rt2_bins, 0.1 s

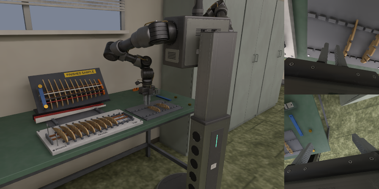R 493 -387 1138, 0 0 -100, 13 -99 0, 110. L 282 187 896, 0 0 -100, 15 -99 0, 18. Base. Camera -877 934 1383, 82 -50 -29, -52 -85 0

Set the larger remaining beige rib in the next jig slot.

0 128 128 128 128 128 128 0 131 109 128 128 128 128 213 128 128 128
